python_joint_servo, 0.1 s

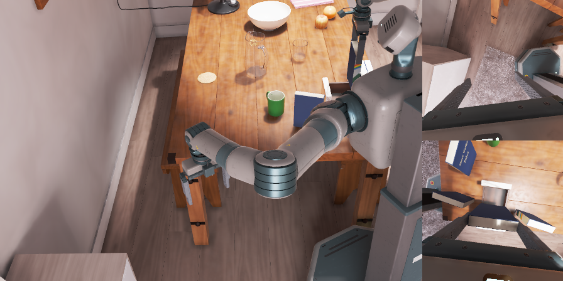R joints 122 46 -115 115 -72 80 2, 574 -248 1032, -1 0 -100, 87 -49 -1, 125. L joints 61 132 -73 125 104 -72 -5, 216 639 988, 2 -2 -100, 2 -100 2, 128. Torso joints 678. Base. Camera -779 989 2169, 69 -27 -67, -43 -90 -9
right.servo_j([2.125, 0.811, -2.000, 2.007, -1.261, 1.398, 0.035])
right.gripper.move(0.125)
left.servo_j([1.067, 2.305, -1.280, 2.181, 1.821, -1.251, -0.091])
left.gripper.move(0.128)
torso.move(0.678)
base.move(0.000, 0.000, 0.000)

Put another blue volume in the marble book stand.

right.servo_j([2.058, 0.808, -2.046, 2.030, -1.343, 1.329, 0.059])
right.gripper.move(0.110)
left.servo_j([1.068, 2.306, -1.281, 2.181, 1.820, -1.251, -0.093])
